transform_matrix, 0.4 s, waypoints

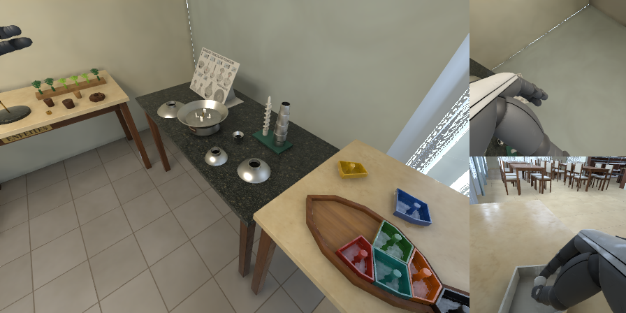R 160 -620 58, 10 -60 -79, -99 -17 0, 5, tips 15 31 124, 16 59 125, 6 44 67. L 365 400 529, 54 -83 17, -84 -53 9, 96, tips 15 12 123, 21 -106 124, 4 -106 125. Base. Camera 124 16 609, 71 15 -69, 20 -98 0
right matrix: 0.131 -0.986 0.101 0.160 -0.782 -0.165 -0.601 -0.620 0.610 0.000 -0.793 0.058; gripper: 0.005; thumb: 0.015 0.031 0.124; index: 0.016 0.059 0.125; middle: 0.006 0.044 0.067
left matrix: -0.016 -0.843 0.537 0.365 0.197 -0.530 -0.825 0.400 0.980 0.092 0.174 0.529; gripper: 0.096; thumb: 0.015 0.012 0.123; index: 0.021 -0.106 0.124; middle: 0.004 -0.106 0.125
base: 0.000 0.000 0.000

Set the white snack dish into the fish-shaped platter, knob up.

right matrix: 0.268 -0.941 0.208 0.185 -0.747 -0.339 -0.572 -0.594 0.608 -0.002 -0.794 0.118; gripper: 0.000; thumb: 0.017 0.045 0.120; index: 0.018 0.044 0.120; middle: 0.006 0.044 0.063
left matrix: -0.015 -0.843 0.538 0.365 0.196 -0.530 -0.825 0.401 0.980 0.093 0.174 0.528
base: 0.000 -0.001 0.000
